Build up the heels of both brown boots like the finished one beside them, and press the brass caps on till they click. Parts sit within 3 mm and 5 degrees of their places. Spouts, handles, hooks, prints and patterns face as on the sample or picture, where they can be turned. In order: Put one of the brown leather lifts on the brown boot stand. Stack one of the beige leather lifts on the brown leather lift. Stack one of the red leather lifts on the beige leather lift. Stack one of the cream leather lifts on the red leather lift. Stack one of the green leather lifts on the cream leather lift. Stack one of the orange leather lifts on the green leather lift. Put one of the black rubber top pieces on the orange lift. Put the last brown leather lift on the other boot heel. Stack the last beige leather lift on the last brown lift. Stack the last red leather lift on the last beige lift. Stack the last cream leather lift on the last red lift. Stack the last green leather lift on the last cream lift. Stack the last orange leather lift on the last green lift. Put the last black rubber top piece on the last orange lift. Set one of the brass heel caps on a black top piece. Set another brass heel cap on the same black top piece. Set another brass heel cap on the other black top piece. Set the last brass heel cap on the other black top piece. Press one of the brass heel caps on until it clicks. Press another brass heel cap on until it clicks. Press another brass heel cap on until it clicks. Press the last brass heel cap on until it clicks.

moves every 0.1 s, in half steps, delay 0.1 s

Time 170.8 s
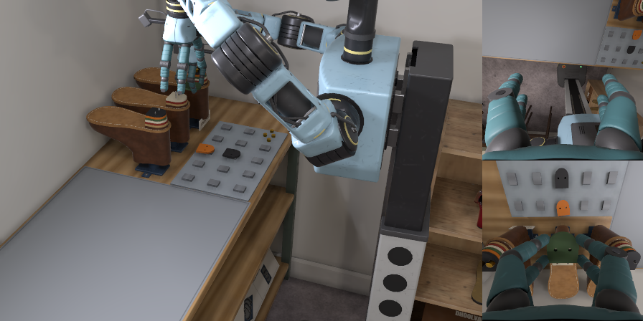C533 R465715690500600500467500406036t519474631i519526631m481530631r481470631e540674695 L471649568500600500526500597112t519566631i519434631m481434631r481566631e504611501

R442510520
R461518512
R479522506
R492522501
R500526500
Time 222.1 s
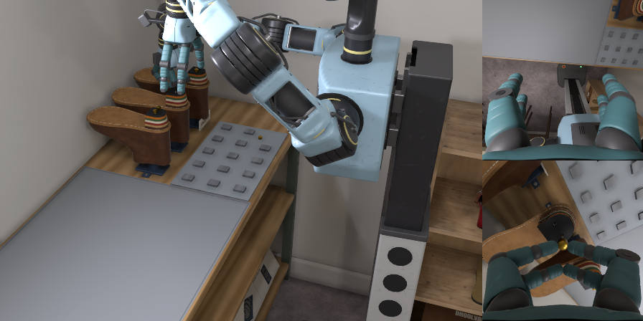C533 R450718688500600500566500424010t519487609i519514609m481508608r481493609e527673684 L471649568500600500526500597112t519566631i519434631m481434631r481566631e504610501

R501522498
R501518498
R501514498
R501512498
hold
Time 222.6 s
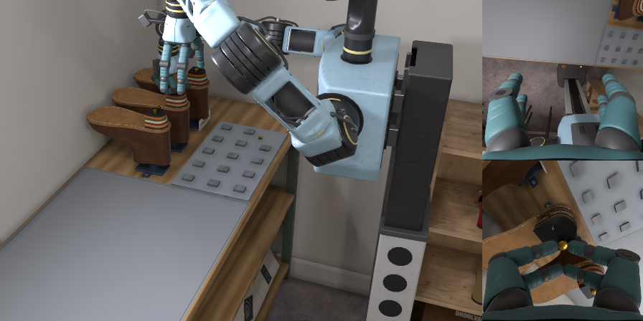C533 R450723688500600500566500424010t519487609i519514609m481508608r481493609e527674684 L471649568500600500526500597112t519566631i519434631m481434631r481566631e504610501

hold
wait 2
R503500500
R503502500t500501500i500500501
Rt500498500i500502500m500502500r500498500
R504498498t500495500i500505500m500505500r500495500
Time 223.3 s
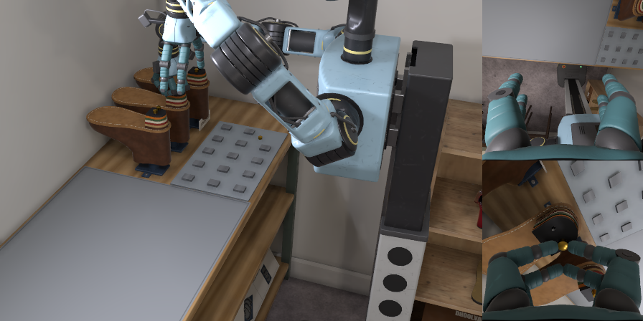C533 R450724688500600500566500424010t519487609i519514609m481508608r481493609e527675684 L471649568500600500526500597112t519566631i519434631m481434631r481566631e504610501

R510482498t500493500i500507500m500510500r500489500
R520464498t500496500i500504500
R554462495t500499500i500501500
R589474493i500499500
R622492494
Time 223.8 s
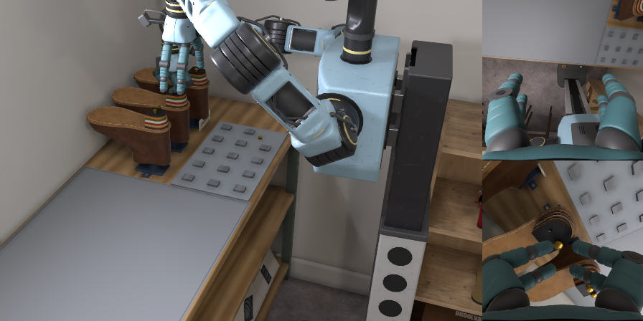C533 R454720687500600500565500424022t519481609i519519609m481517609r481483609e529674686 L471649568500600500526500597112t519566631i519434631m481434631r481566631e504610501

R638506497
R641524505
R637540510
R630556519
R624568525
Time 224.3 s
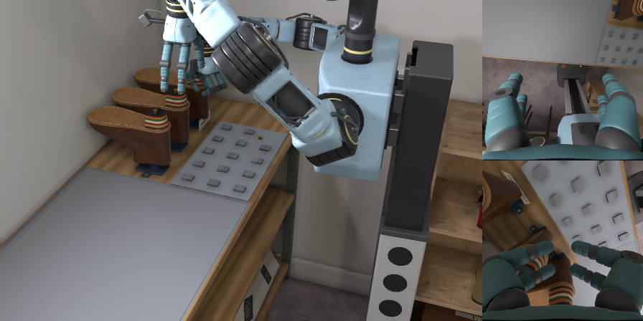C533 R479723688499600501565501424021t519482609i519518609m481518609r481482609e552677700 L471649568500600500526500597112t519566631i519434631m481434631r481566631e504610501

R619574529
R618578530
R618578530
R617578532
R617578532
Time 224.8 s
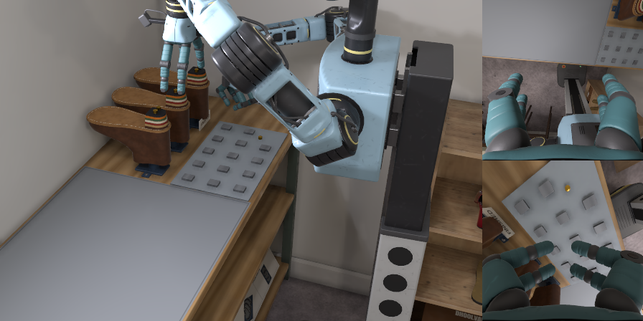C533 R501738694499600500565501424021t519482609i519518609m481518609r481482609e575672705 L471649568500600500526500597112t519566631i519434631m481434631r481566631e504611501

R614578532
R611582535
R603586536
R586586538
R566580537
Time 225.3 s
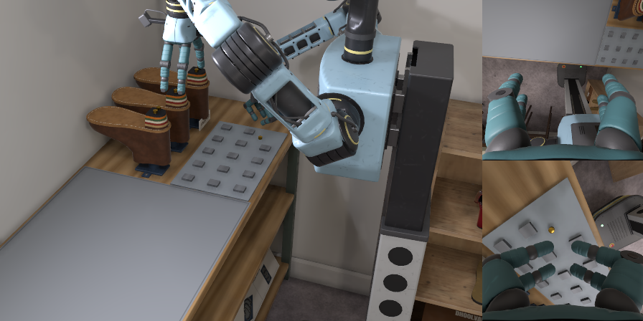C533 R523755701500600500565500424021t519482609i519518609m481518609r481482609e589662705 L471649568500600500526500597112t519566631i519434631m481434631r481566631e504611501

R543564530
R525546520
R512526510
hold
hold
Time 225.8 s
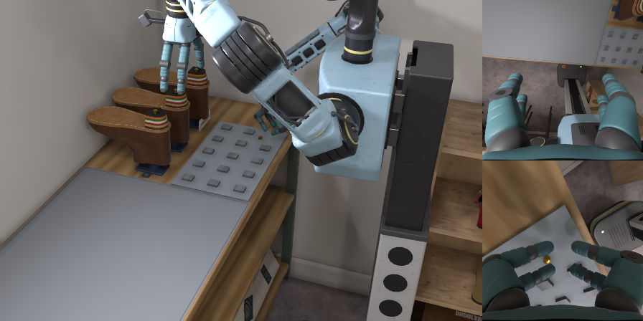C533 R530765706500600500565500424021t519482609i519518609m481518609r481482609e589662704 L471649568500600500526500597112t519566631i519434631m481434631r481566631e504611501

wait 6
R500498497
hold
hold
R491496498500506500500
R481496497500514500500
R467496496500522500500
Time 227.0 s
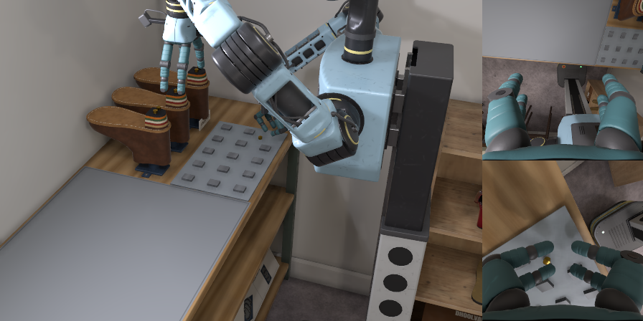C533 R529766706500600500565500424021t519482609i519518609m481518609r481482609e589663704 L471649568500600500526500597112t519566631i519434631m481434631r481566631e504611501

R458496494500528500500
R451498493500534500500
R448498493502536501500
R451500493502534501500
R458502494500530500500
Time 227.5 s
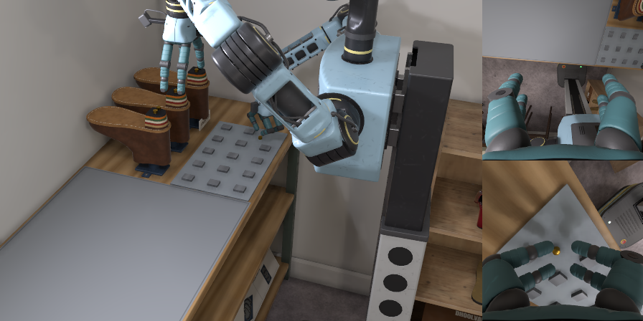C533 R521765706500600500550500413021t519482609i519518609m481518609r481482609e585668705 L471649568500600500526500597112t519566631i519434631m481434631r481566631e504611501

R467502496500524500500
R475502495500516500500
hold
hold
R498498499502502501500
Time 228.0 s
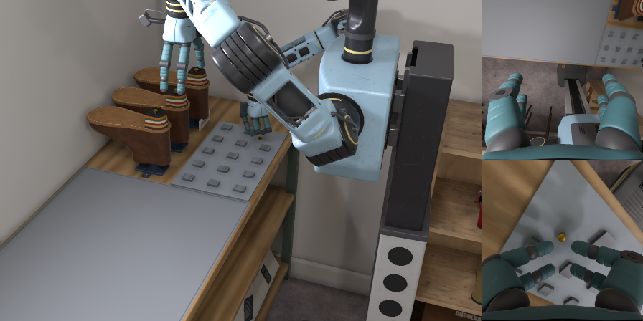C533 R515766705500600500536499407021t519482609i519518609m481518609r481482609e581673705 L471649568500600500526500597112t519566631i519434631m481434631r481566631e504610501

hold
R501498498
hold
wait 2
R504510498
R504522498
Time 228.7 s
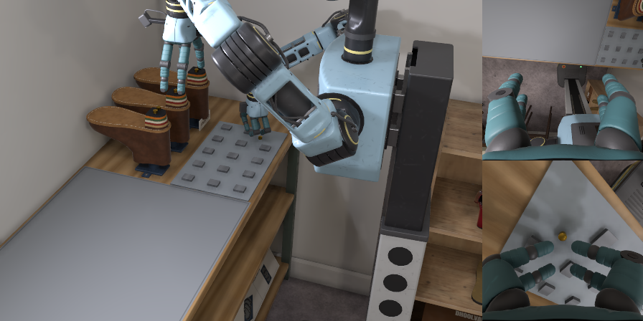C533 R514766705500600500535500406021t519482609i519518609m481518609r481482609e581673705 L471649568500600500526500597112t519566631i519434631m481434631r481566631e504610501

R504530498
R504532498
R503528497
R501520498
R501512498
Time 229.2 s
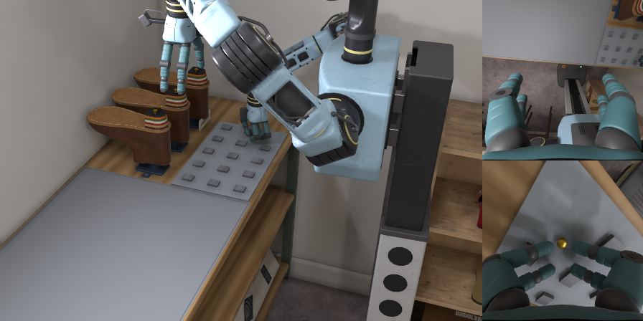C533 R515771705500600500535500406021t519482609i519518609m481518609r481482609e580675704 L471649568500600500526500597112t519566631i519434631m481434631r481566631e504610501

hold
hold
hold
hold
Rt500505500i500495500m500495500r500505500
hold
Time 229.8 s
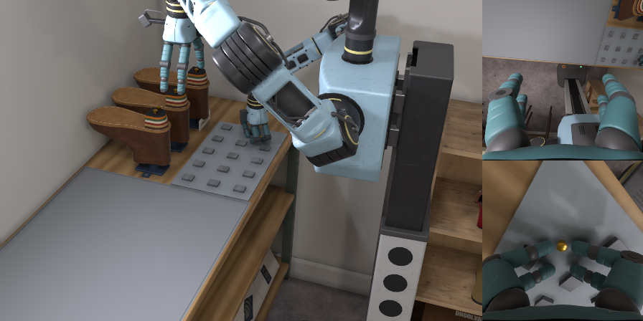C533 R515773705500600500535500406020t519482609i519518609m481518609r481482609e580676704 L471649568500600500526500597112t519566631i519434631m481434631r481566631e504610501

hold
Rt500504501i500496501m500496501r500505501
Rt500499501i500501501m500496501
Rm500495500r500505500
Rm500495500r500505500
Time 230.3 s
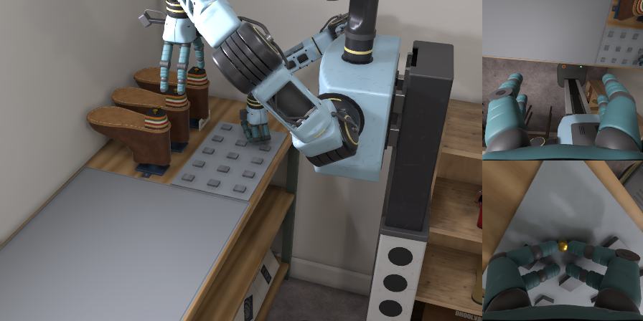C533 R515773705500600500535500407011t519487609i519514609m481511609r481489609e580676704 L471649568500600500526500597112t519566631i519434631m481434631r481566631e504610501

Rm500495500r500505500
Rm500497500r500502500
Rt499500500i500499500m500500499r500500499
R501494498t500501500i500498500
R501482498t500501500
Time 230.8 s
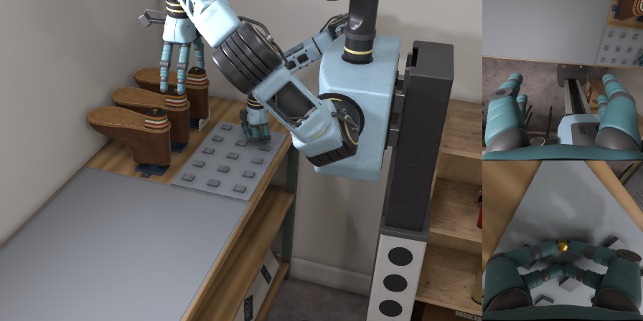C533 R515773705500600500535500406012t519486609i519514608m481507609r481493609e580676704 L471649568500600500526500597112t519566631i519434631m481434631r481566631e504611501

R498460496500498500500
R495440491500496500500
R484418482500492500500
R470400467500486500500
R456386456500480500500
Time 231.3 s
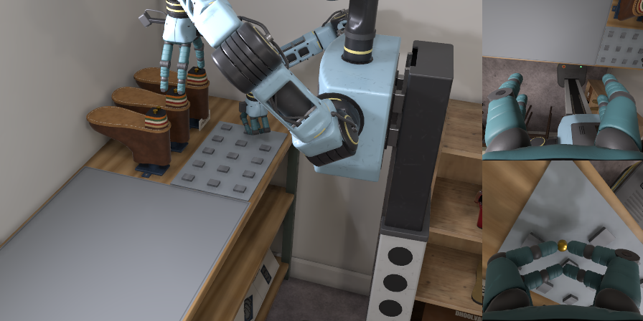C533 R513763704500600500538500407011t519487609i519513609m481508608r481493608e581673705 L471649568500600500526500597112t519566631i519434631m481434631r481566631e504610501

R448378447500476500500
R445374444500474500500
R444372443500474500500i500499499
R444372443498474499500e450506500
R439372445498474499500e439508499
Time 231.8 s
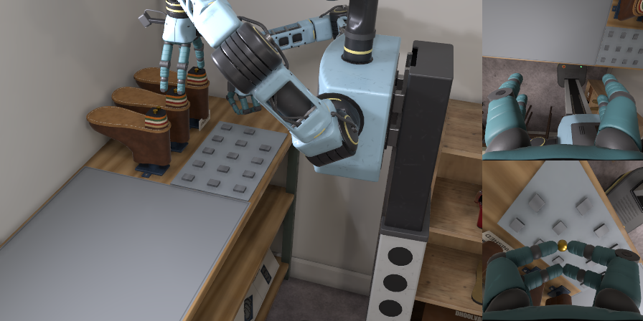C533 R503740694499600500552501414011t519487609i519513609m481508608r481493608e579671705 L471649568500600500526500597112t519566631i519434631m481434631r481566631e504610501

R429380451500476500500
R410392461500478500500
R390416476500482500500
R373442493
R363466508
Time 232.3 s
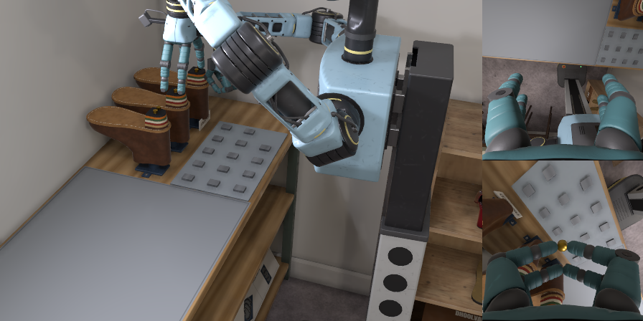C533 R487720687500600500564500423011t519487609i519513609m481508608r481493608e564674704 L471649568500600500526500597112t519566631i519434631m481434631r481566631e504610501

R358484520
R363494524502498501500
R373498524
R395498520
R426498514
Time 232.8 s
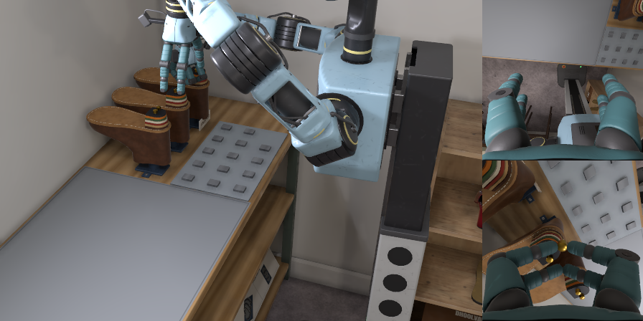C533 R460717691501600499565498424011t519487609i519513609m481508608r481493608e538675693 L471649568500600500526500597112t519566631i519434631m481434631r481566631e504610501

R454498509
hold
hold
hold
hold
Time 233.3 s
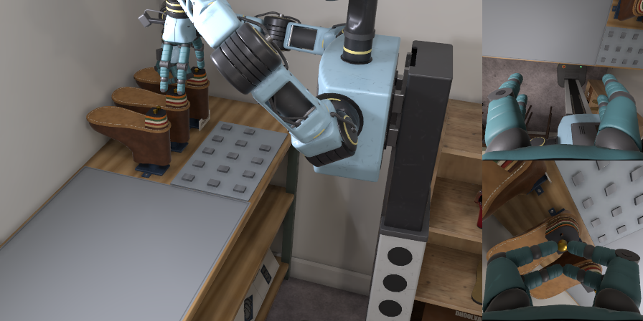C533 R452717693500600500565500424011t519487609i519513609m481508608r481493608e528672686 L471649568500600500526500597112t519566631i519434631m481434631r481566631e504610501

R501500498
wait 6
R504498498
hold
hold
hold
R503512500
R504522501
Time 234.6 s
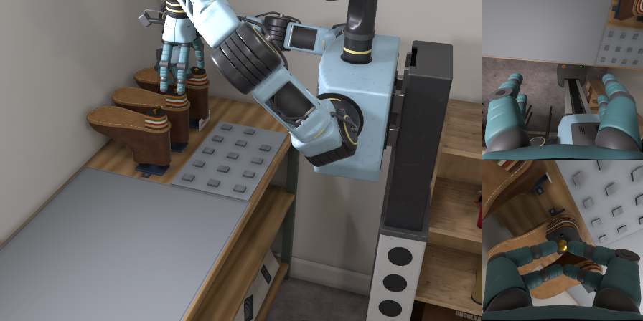C533 R452717693500600500565500424011t519487609i519513609m481508608r481493608e528672686 L471649568500600500526500597112t519566631i519434631m481434631r481566631e504610501

R504528501
R503528500
R503522500
R504518498
R503514497
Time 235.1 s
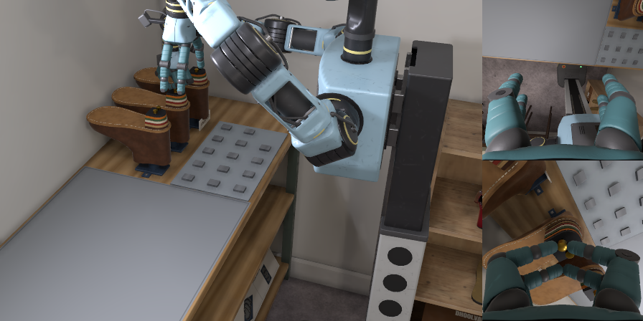C533 R452722693500600500565500424011t519487609i519513609m481508608r481493608e529674686 L471649568500600500526500597112t519566631i519434631m481434631r481566631e504610501

R503512497
R501508498
hold
hold
hold
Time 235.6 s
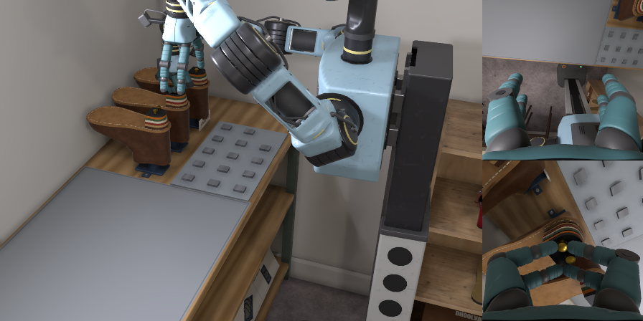C533 R452724693500600500565500424011t519487609i519513609m481508608r481493608e529675686 L471649568500600500526500597112t519566631i519434631m481434631r481566631e504610501

R504500498
hold
Rt500499500i500501500m500501500r500499500
Rt500496500i500504500m500504500r500496500
R501486498t500494500i500506500m500506500r500494500
R501472498m500509500r500491500
R501464498t500499500i500502500
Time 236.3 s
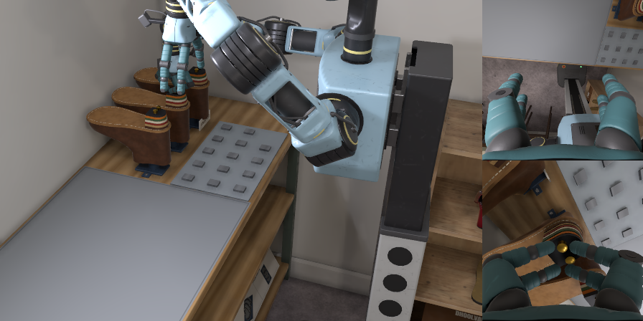C533 R452724693500600500565500424019t519482609i519517609m481512608r481488608e529675686 L471649568500600500526500597112t519566631i519434631m481434631r481566631e504610501

R503466497
Rm500502500
Rm500501501r500499501
R503494500
hold
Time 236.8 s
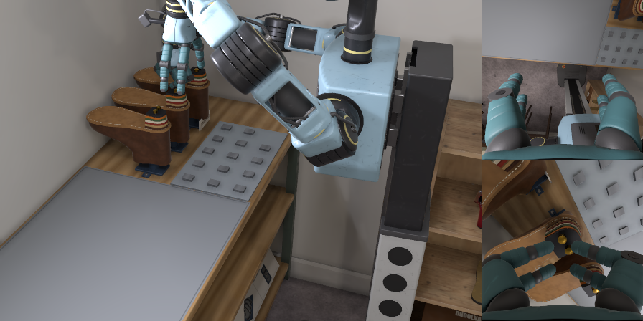C533 R452719693500600500565500424020t519482609i519518609m481518609r481483609e529673686 L471649568500600500526500597112t519566631i519434631m481434631r481566631e504610501

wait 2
R501498493t500505500i500495500m500495500r500505500
R499498489
R497500485t500505500m500495500r500505500
R497500482t500505500i500495500m500495500r500505500
R495500481t500505500i500495500m500495500r500505500
